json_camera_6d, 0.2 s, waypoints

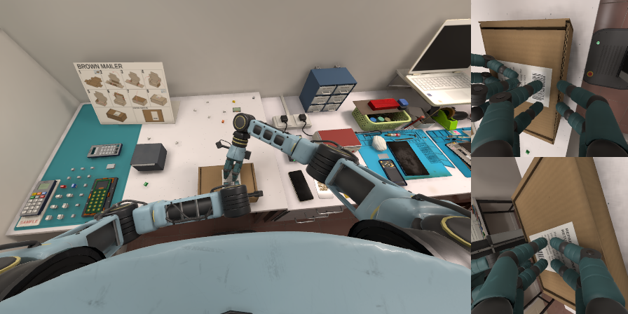R -19 79 640, -24 92 30, 24 -24 94, 3, tips 18 -10 131, 19 8 130, -19 9 130, -19 -10 131. L -11 146 594, -5 19 98, 13 97 -18, 19, tips 19 18 131, 19 -17 131, -19 -17 131, -19 18 131. Base. Camera 1487, 0 -50 -87
{"right": {"position": [-0.019, 0.079, 0.640], "rotation": [-0.939, -0.299, 0.168, 0.244, -0.237, 0.940], "gripper": 0.003, "thumb": [0.018, -0.010, 0.131], "index": [0.019, 0.008, 0.130], "middle": [-0.019, 0.009, 0.130], "ring": [-0.019, -0.010, 0.131]}, "left": {"position": [-0.011, 0.146, 0.594], "rotation": [0.990, -0.123, 0.072, 0.134, 0.975, -0.180], "gripper": 0.019, "thumb": [0.019, 0.018, 0.131], "index": [0.019, -0.017, 0.131], "middle": [-0.019, -0.017, 0.131], "ring": [-0.019, 0.018, 0.131]}, "base": [0.000, 0.000, 0.000]}

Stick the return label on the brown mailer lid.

{"right": {"position": [-0.018, 0.082, 0.647], "rotation": [-0.939, -0.298, 0.174, 0.250, -0.237, 0.939], "gripper": 0.031, "thumb": [0.018, -0.010, 0.130], "index": [0.019, 0.037, 0.135], "middle": [-0.019, 0.031, 0.135], "ring": [-0.019, -0.010, 0.131]}, "left": {"position": [-0.011, 0.146, 0.594], "rotation": [0.992, -0.107, 0.063, 0.117, 0.976, -0.182], "gripper": 0.020, "thumb": [0.019, 0.017, 0.131], "index": [0.019, -0.018, 0.131], "middle": [-0.019, -0.018, 0.131], "ring": [-0.019, 0.018, 0.131]}, "base": [0.000, 0.000, 0.000]}
